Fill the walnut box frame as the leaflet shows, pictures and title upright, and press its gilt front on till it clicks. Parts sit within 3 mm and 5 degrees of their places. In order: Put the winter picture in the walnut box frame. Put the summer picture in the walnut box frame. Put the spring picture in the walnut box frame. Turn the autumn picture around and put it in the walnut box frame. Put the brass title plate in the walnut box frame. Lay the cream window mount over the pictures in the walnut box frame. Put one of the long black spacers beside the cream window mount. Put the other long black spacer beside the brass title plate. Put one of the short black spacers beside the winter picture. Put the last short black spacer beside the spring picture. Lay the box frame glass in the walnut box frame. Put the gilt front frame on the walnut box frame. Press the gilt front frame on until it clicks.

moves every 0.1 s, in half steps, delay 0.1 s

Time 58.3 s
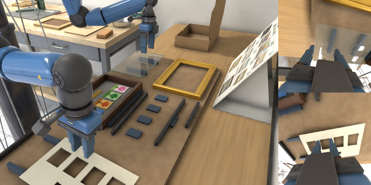C533 R465611347493600505587509451030e402559391 L510611511497600493453492412069e434569512

R506516454
R502526481
R500520498
R500510502500500500500
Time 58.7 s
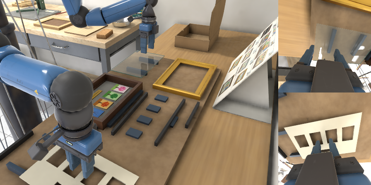C533 R465615338492600504587510451030e407554384 L510611510497600493453492412069e434569512

R500504502
hold
hold
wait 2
R496504501
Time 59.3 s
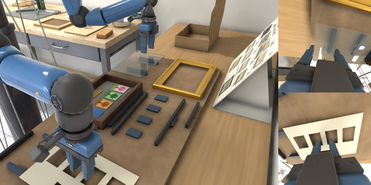C533 R466616338491600505587510451030e407554384 L510611510497600493453492412069e434569512

R496510499
R496518499
R498520500498502500500
R498514500
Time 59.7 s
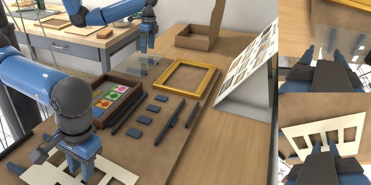C533 R465618338492600505587510451030e407554384 L510611511497600493453492412069e434569512

R500506500500500498500
hold
R498498500500500500500
R500498500
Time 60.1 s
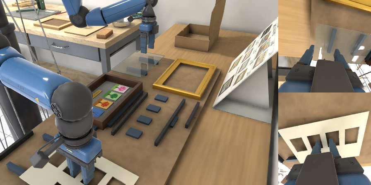C533 R465620338492600504586509450030e406554384 L510611511497600493453492412069e434569512

R500500500500500500477
R500500500
hold
hold
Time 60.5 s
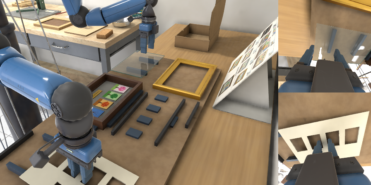C533 R465620338492600504586509450017e406554384 L510611511497600493453492412069e434569512

hold
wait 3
R500490500
R500478500
R498462500
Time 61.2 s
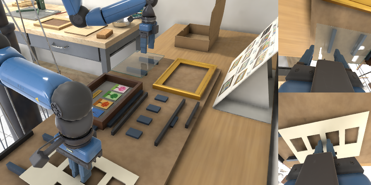C533 R465620338492600504586509450016e406554384 L510611511497600493453492412069e434569512

R499452504500502500500
R500462516500508500500
R502482536500518500500
R504496565498534500500
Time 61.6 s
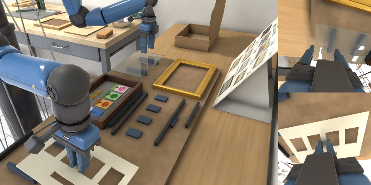C533 R465611340492600504585509448016e405555385 L510611511497600493453492412069e434569512

R506498591498546500500
R505500605498554500500
R505500607498556498500
R506500609498558498500
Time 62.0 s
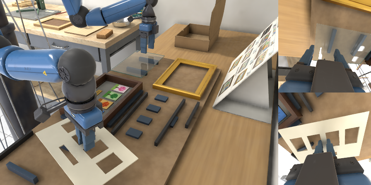C533 R466611357494600504564507423016e401561395 L510611510496600493453492412069e434569512

R506500609500558498500
R506500609500558498500
R507500607500556498500
R507500607497556497500
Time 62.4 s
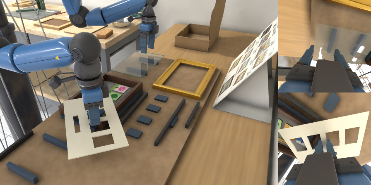C533 R467611382497600504525505403016e395565406 L510611511497600493453492412069e434569512

R506500609497558497500
R506500609499558496500
R507500605499556496500
R506502591499548496500
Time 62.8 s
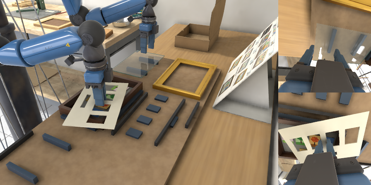C533 R469611405501600502482502402016e390568413 L510611511497600493453492412069e434569512

R506502572499540496500
R503504542500524498500
R502506518500510500500
hold
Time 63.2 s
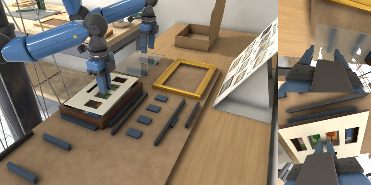C533 R470611421504600500454501411016e390568418 L510611511497600493453492412069e434569512

R500502500
hold
hold
hold
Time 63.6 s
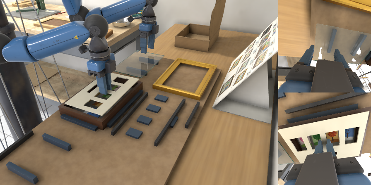C533 R470612422503600500453501412016e390568418 L510611511497600493453492412069e434569512

hold
R498500500502500500500
R498504500
R498510500
R500512500
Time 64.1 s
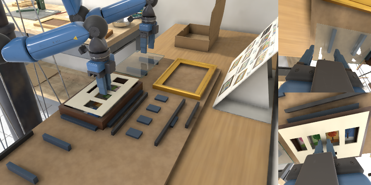C533 R470613422504600501453502412016e389568418 L510611511497600493453492412069e434569512

R500510500
R496504499
R491500498
R494502499
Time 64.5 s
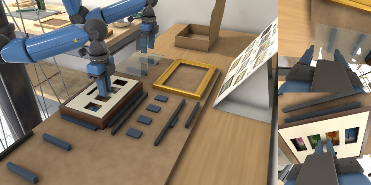C533 R469615422504600500453502412016e388568418 L510611511497600493453492412069e434569512

R498506500
R498512500
R498516500
R500518500500500502500
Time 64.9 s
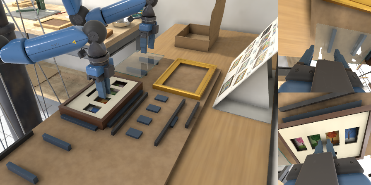C533 R469617422504600501453502412016e388568418 L510611511497600493453492412069e434569512

R500516500499500504500
R500512500499500504500
R502506500499500504510
R502502500
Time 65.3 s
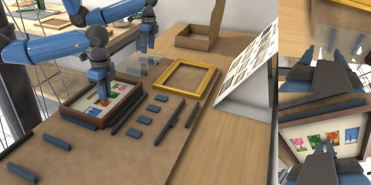C533 R469620422501600500453500412016e389568418 L510611511497600493453492412069e434569512

hold
hold
hold
hold
R498490500
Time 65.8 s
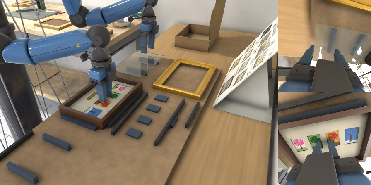C533 R469620422500600500453500412026e390568418 L510611511497600493453492412069e434569512

R498476500500500500514
R502460500500498500500
R505454497500492500500
R515466484500468500500
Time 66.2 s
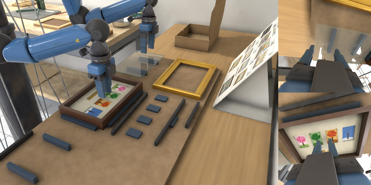C533 R469614421500600500454500411026e390568418 L510611511497600493453492412069e434569512

R527486472500444500500
R537496463500426500500
R542500458500416500500
R544500456500412500500
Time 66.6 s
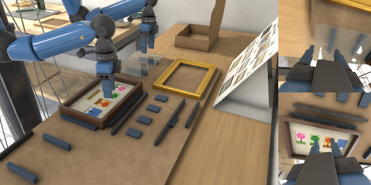C533 R476611415500600500498500400040e396566416 L510611511497600493453492412069e434569512

R544500456500412500500
R544498458500410500500
R542498458500412498500
R537500461500420498500
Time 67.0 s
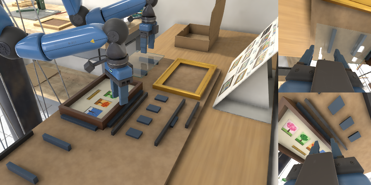C533 R485611405499600501561501421040e405562413 L510611511497600493453492412069e434569512

R532504466498430498500
R520514479498456498500
R508524490500482500500
R502520498500494500500
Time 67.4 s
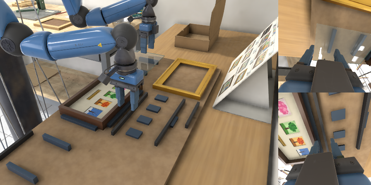C533 R491613399500600500588500453040e412558410 L510611511497600493453492412069e434569512

R500510500
R500506502
hold
R500498500
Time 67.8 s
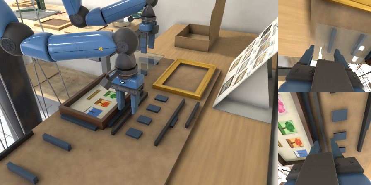C533 R491616399500600500589500455040e412558410 L510611511497600493453492412069e434569512

hold
hold
hold
R500500500500500500475
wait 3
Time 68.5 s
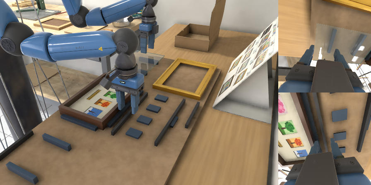C533 R491616399500600500589500455040e412558410 L510611511497600493453492412069e434569512

hold
hold
R498500500
R498504500
R500508500
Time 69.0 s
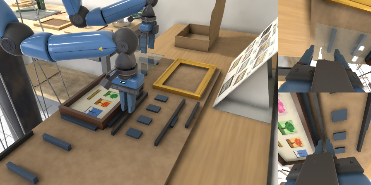C533 R491616399500600500589500455015e412558410 L510611511497600493453492412069e434569512

R500510500
R500508500
R500510500
R500510500
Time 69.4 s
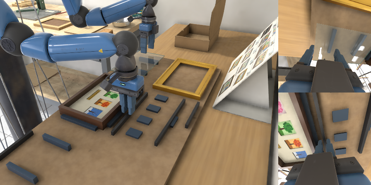C533 R491618399500600500589500455015e412558410 L510611511497600493453492412069e434569512

R500510500
R498510500
R498510500
R500510500
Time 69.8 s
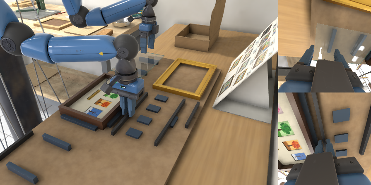C533 R491620399500600500589500455015e412558410 L510611511497600493453492412069e434569512

R500506500
hold
R500500500
hold
hold
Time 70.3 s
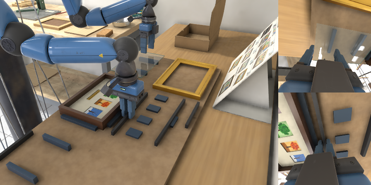C533 R491622399500600500589500455015e412558410 L510611511497600493453492412069e434569512

R500500500500500500491
hold
hold
R498498500
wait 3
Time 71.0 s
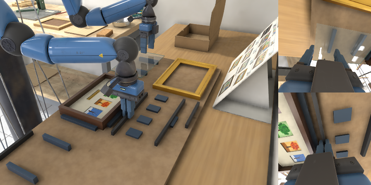C533 R491622399500600500589500455008e412558410 L510611511497600493453492412069e434569512

hold
R500490500
R500478500
R500460500
R497448503
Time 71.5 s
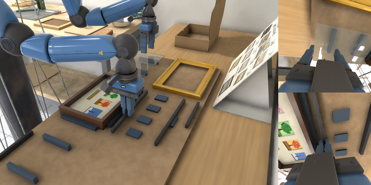C533 R491618399500600500589500455008e412558410 L510611511497600493453492412069e434569512

R487456513
R471476527502502500500
R453492547
R441498558504502499500
